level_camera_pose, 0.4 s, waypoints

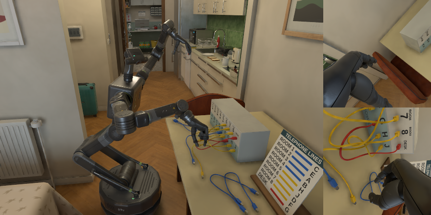R 195 640 970, 5 80 -60, 96 13 26, 13, tips 15 27 124, 15 67 126, 7 43 74, -10 40 66, -22 39 60. L 148 291 1682, 0 100 0, -99 0 15, 96, tips 15 12 123, 21 -106 124, 4 -106 125, -13 -107 122, -28 -104 102. Base. Camera 1557, -1 40 92, 100 2 0
R549660492505580440596513526013t500500500i500500500m500500500r500500500l500500500 L537573670500600500401500515096t500500500i500500500m500500500r500500500l500500500 B500500500

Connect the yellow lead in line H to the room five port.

R548671470492590457599500483014t500500501m500500499l500499499
